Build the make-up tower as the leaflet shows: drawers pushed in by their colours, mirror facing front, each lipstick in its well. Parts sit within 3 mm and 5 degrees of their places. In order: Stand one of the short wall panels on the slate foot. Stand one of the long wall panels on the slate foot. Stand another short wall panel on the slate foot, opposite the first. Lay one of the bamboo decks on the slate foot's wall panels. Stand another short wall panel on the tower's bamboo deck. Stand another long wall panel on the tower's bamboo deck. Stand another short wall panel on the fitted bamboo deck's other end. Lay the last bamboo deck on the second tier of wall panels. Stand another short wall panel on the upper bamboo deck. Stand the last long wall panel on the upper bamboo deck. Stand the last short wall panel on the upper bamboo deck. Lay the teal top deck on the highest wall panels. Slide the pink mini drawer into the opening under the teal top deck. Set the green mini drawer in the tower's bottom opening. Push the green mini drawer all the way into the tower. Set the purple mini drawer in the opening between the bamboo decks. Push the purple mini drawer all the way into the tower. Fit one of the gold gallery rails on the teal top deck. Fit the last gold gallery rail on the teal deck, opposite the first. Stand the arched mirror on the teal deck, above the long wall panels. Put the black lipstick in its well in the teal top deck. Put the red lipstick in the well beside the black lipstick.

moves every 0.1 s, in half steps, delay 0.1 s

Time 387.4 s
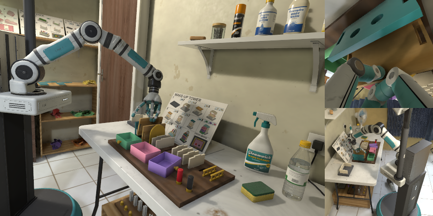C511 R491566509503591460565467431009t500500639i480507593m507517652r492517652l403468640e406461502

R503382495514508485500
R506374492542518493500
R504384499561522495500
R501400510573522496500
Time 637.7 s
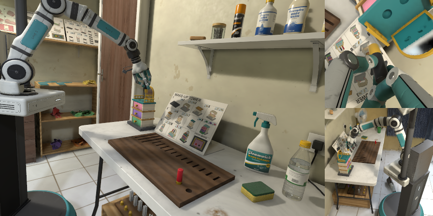C511 R476526555540589524574454549016t500484647i480507593m510513650r491513649l403469640e366436490

R488550553498490507500
R492538531498494504500
R496518514
R497504503
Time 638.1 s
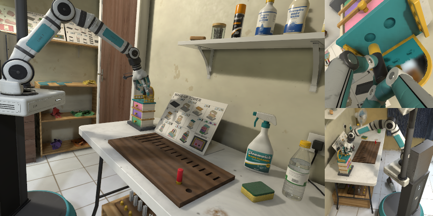C511 R474536565534591525572458555016t500484647i480507593m510513650r491513649l403469640e373440497

hold
hold
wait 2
R499496496
R499496493
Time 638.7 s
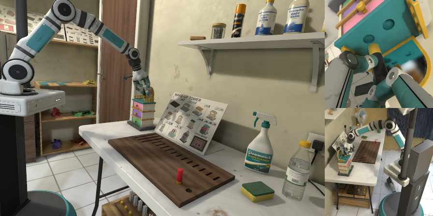C511 R474536565534591525572458555016t500484647i480507593m510514650r491513649l403469640e373441498

hold
R497498497
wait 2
R496504498497498508500
R496512498495498515500
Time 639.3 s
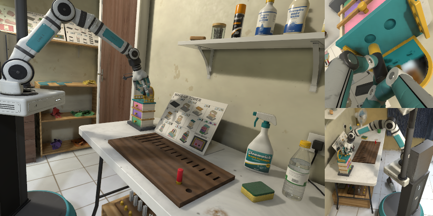C511 R474536565534591525572458555016t500484647i480507593m510514650r491513649l403469640e373441498

R499514498496498511500
R497512497
R496506498
R496506498
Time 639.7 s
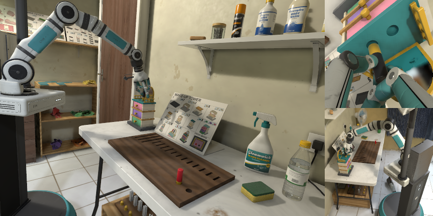C511 R473539565527593523574465557016t500484647i480507593m510514650r491513649l403469640e376443499

R499506498
R499508498
R499506498
R497504497
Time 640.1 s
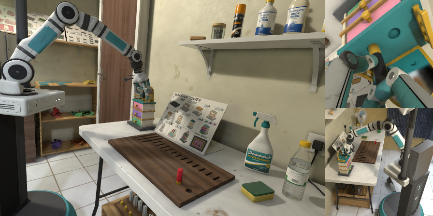C511 R473541565527593523574464557016t500484647i480507593m510514650r491513649l403469640e377443500

hold
hold
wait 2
Rt500494499m503504500r497504500
hold
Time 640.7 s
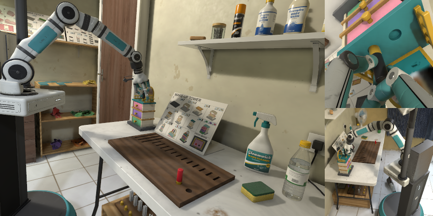C511 R473542565527593523574464557016t500484647i480507593m510513650r491513649l403469640e377444500

Rt500494499
Rt500493499m502504500r497504500
Rt500494501m502504500r497504500
Rt500496501m503504500
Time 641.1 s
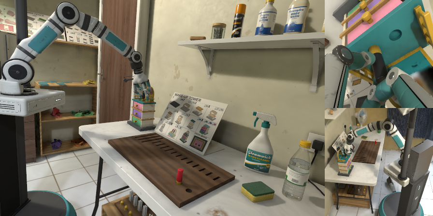C511 R473542565527593523574464557027t500477645i480507593m513517650r488516649l403469640e377444500

Rr497503500
Rm503503500r497503500
Rm503504499r497503499
hold
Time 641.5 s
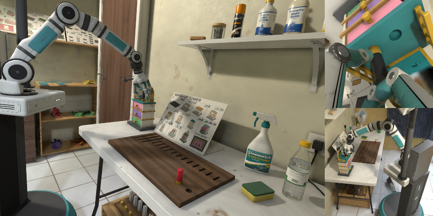C511 R473542565527593523574464557036t500473646i480507593m515521650r485520648l403469640e377444500

Rm501501499r500501499
Rm499499498
R499496498m498498498r501500499
R499482498
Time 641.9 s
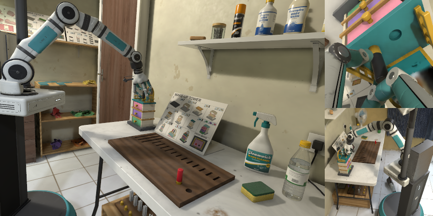C511 R473542565527593523574464557039t500473646i480507593m517523648r484522647l403469640e377444500

R497464497500502500500
R499450496
R499448490
R508464469500506500500
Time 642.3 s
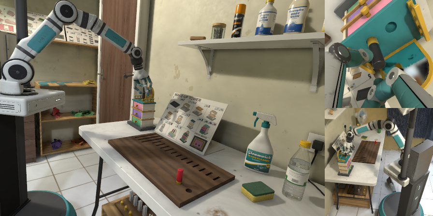C511 R473534564528593523575464556037t500473646i480507593m516522647r485522647l403469640e375442499

R516484444500512503500
R525502418498516504500
R530512400497520505500
R534520386497522505500
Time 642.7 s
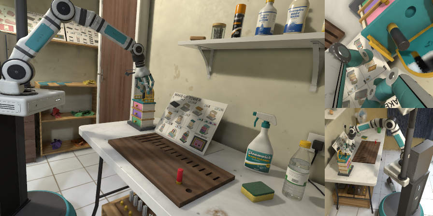C511 R478532551527594519580467549037t500473646i480507593m516522647r485522647l403469640e374441494

R536524382497524505500
R536528379495524507500
R536530379497524508500
R536532379498524507500
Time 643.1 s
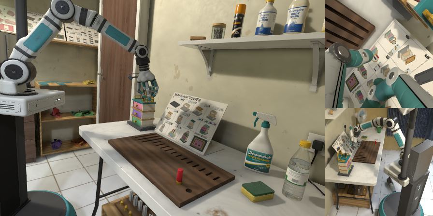C511 R485537528526596513588471537037t500473646i480507593m516522647r485522647l403469640e379441488

R534532381497524505500
R536532382497524505500
R536532382497524505500
R537534381497524503500
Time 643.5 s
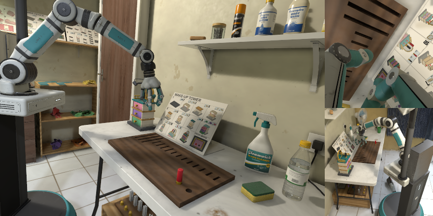C511 R494546499522597507596477518037t500473646i480507593m516522647r485522647l403469640e386445481

R534534381497524503500
R534534381498524501500
R536534382498522501500
R536534382498522501500
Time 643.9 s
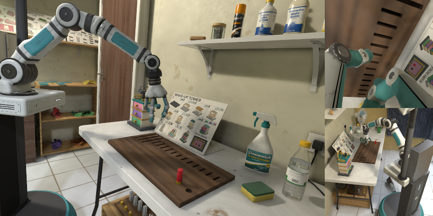C511 R502554473520598502598480501037t500473646i480507593m516522647r485522647l403469640e394452473

R536534382499522498500
R536536382497520497500
R534536381497520497500
R534536381499520496500
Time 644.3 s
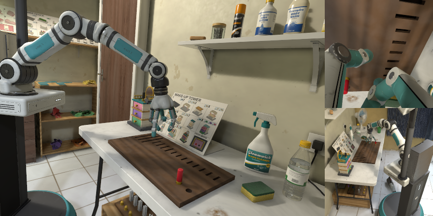C511 R511562448520598498597480486037t500473646i480507593m516522647r485522647l403469640e403461464

R536534382498518494500
R534534383496518493500
R534534386495518491500
R531532395497516490500
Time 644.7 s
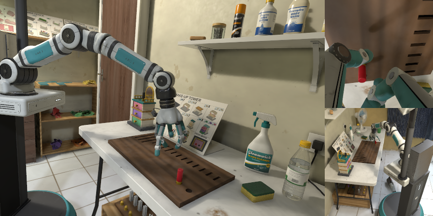C511 R519570422523597494593476473037t500473646i480507593m516522647r485522647l403469640e410475453

R527530408497514490500
R521524432496510493500
R514518459498506494500
R506508479
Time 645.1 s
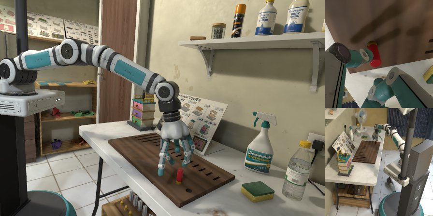C511 R524577404527596490589471465037t500473646i480507593m516522647r485522647l403469640e414490444

hold
R498498501
hold
hold
hold
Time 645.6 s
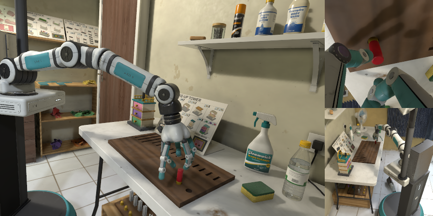C511 R525578402528595489588470465037t500473646i480507593m516522647r485522647l403469640e414493443

R498496504
hold
R497498503
hold
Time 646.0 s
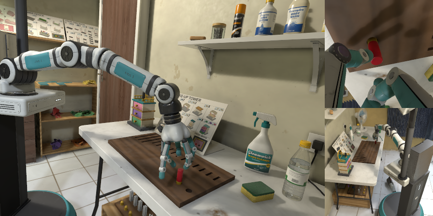C511 R525577403528595489588470465037t500473646i480507593m516522647r485522647l403469640e414492443

hold
hold
R496506498500502497500
R496514495499502496500
R497516497499500496500
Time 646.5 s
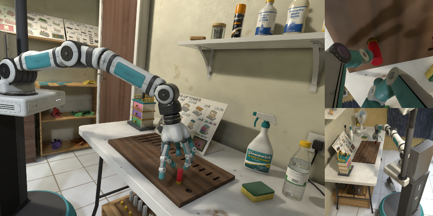C511 R525578403529595489588469464037t500473646i480507593m516522647r485522647l403469640e414492443

R497516500
R498516501
R498516501
R498514501
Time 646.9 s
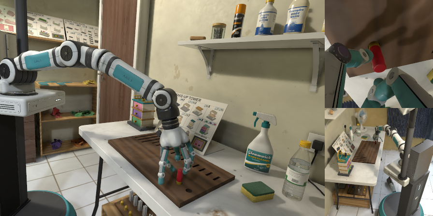C511 R525582402531594489587467464037t500473646i480507593m516522647r485522647l403469640e414492443

R497512500
R497508500
R499504498
hold
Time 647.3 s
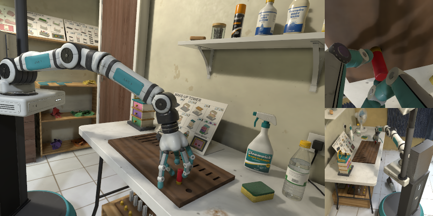C511 R525585402531595489588467464037t500473646i480507593m516522647r485522647l403469640e414494443

hold
hold
Rt500506501m498496500r502496500
hold
Rt500506501m498496500
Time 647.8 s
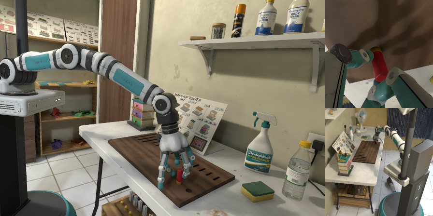C511 R525586402531594489587467464034t500476647i480507593m515520647r485520647l403469640e415494443

Rt500507499m497497500r503496500
Rm497497500
Rm497497500r503496500
Rm497496500r503496500
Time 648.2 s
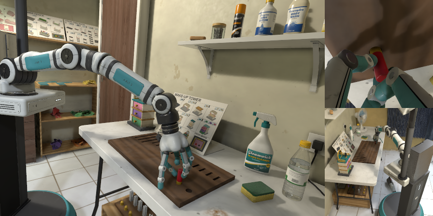C511 R525586402531594489587467464022t500483647i480507593m512517647r488516647l403469640e415494443

hold
Rm498496500r503496500
Rt500502500m498496500
Rt500503500m498496500r503497500
Rt500504499m498496500r503497500
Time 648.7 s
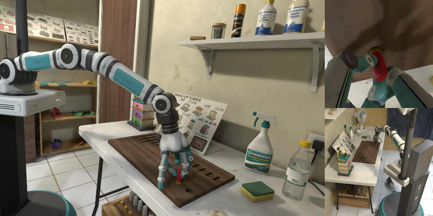C511 R525585402531594489587467464018t500483647i480507593m511514648r490513648l403469640e415494443

Rt500505498
Rt500505497m497496500
Rt500505496m496495498r504495498
Rr504494497
R498498501t500504496r505493496
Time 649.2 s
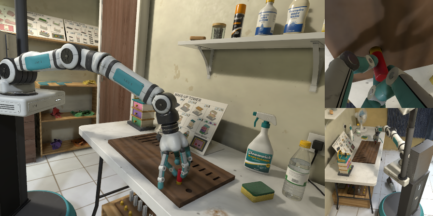C511 R525585402531594489587467464017t500484647i480507593m511514650r491513649l403469640e415494443

Rt500503497r505492495
hold
hold
hold
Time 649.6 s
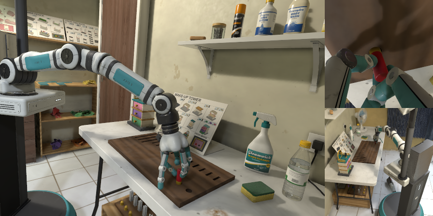C511 R525586402531595489587467464015t500482646i480507593m510513650r492510648l403469640e415494443

hold
R497482500
R495466504
R484456519501498502500
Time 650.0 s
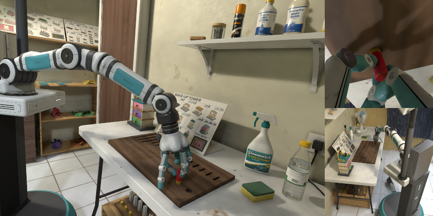C511 R525585402531595489588467464015t500482646i480507593m510512650r492510648l403469640e414494443

R469454537502496506500
R453452559503494510500
R440452578503492513500
R432452590503490513500
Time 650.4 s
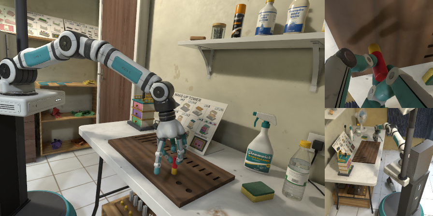C511 R519575410527596491590471466015t500482646i480507593m510512650r492510648l403469640e411480446

R428452597505488512500
R427454599505488512500
R429456601503486513500
R430460603502484511500
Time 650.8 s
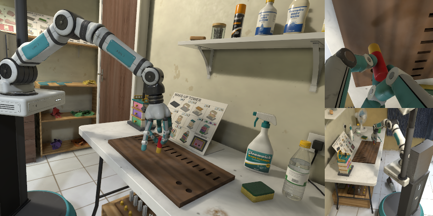C511 R504565430520598495594479473015t500482646i480507593m510512650r492510648l403469640e401461456

R431462604502484509500
R433462606502484506500
R433462606502482506500
R434464607501480507500
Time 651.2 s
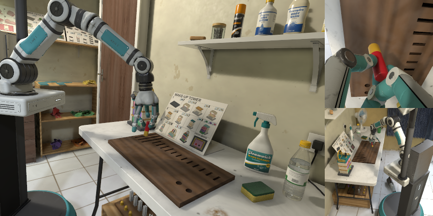C511 R489557453515599498598484484015t500482646i480507593m510512650r492510648l403469640e390448466

R436466610501478504500
R439468610503476503500
R439468610501476502500
R443470612501476502500
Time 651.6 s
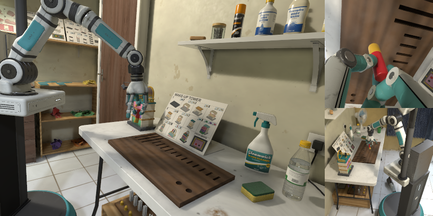C511 R476550477513599500599487500015t500482646i480507593m510512650r492510648l403469640e378439474

R445470614500474500500
R450470614502472499500
R452470615503472497500
R456472617503472497500
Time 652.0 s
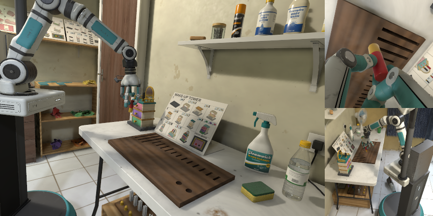C511 R464544502514599502597486519015t500482646i480507593m510512650r492510648l403469640e367435480

R460474619502472496500
R467476621503472495500
R474476623505472496500
R484478622506472495500
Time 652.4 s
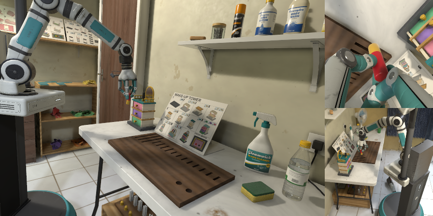C511 R455539528516599506591483539015t500482646i480507593m510512650r492510648l403469640e362433485

R495480623505474493500
R509484621506480492500
R525488615506484492500
R542492595506488492500
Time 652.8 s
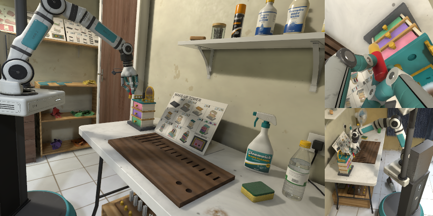C511 R455535556519597512581478554015t500482646i480507593m510512650r492510648l403469640e365436494

R553498573508492493500
R550506546506498495500
R539508524
R521504509
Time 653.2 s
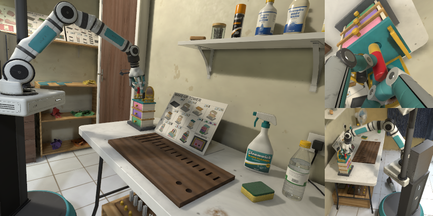C511 R465535573522596516576473558015t500482646i480507593m510512650r492510648l403469640e374443503

R506500500503500497500
hold
hold
hold
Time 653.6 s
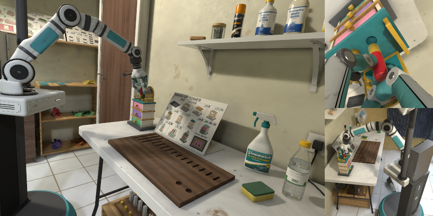C511 R468536574523596517576471558015t500482646i480507593m510512650r492510648l403469640e376445504

hold
R499498496
hold
R499496496
hold
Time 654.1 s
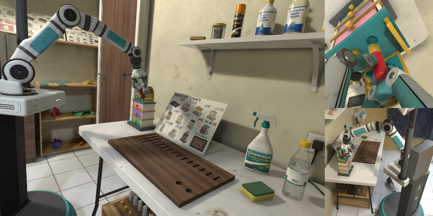C511 R468536574523596518576471558015t500482646i480507593m510512650r492510648l403469640e376445504

hold
R497498497
R496502495501500502500
R496508495505498506500
R496512495508498506500
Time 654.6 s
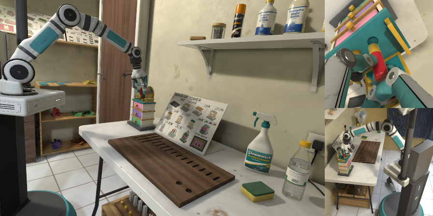C511 R468537574522596518576471558015t500482646i480507593m510512650r492510648l403469640e376445504

R499512496
R497508497
R496506498
R496506498
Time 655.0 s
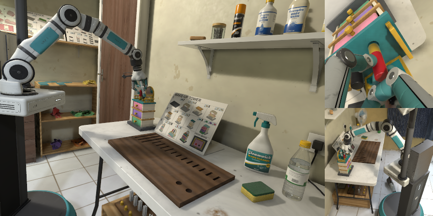C511 R468539573520596521577471557015t500482646i480507593m510512650r492510648l403469640e377445503

R499506498
R499506498
R499504498
R497502497
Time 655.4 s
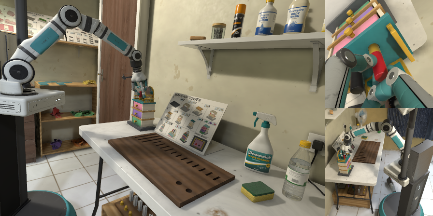C511 R467541573520596521577471557015t500482646i480507593m510512650r492510648l403469640e377446504

hold
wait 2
Rt500494499m503504500r497504500
hold
hold
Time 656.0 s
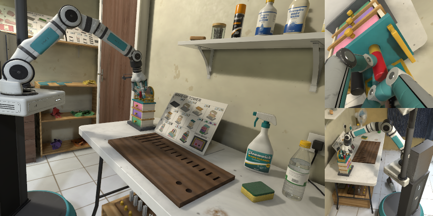C511 R467542573520596521577471557016t500481645i480507593m510513649r492510648l403469640e377446504

Rt500494501m502504500r498504500
Rt500497501m502504500r498504500
Rt500498502m502504500r498504500
Rm502504500r498504500
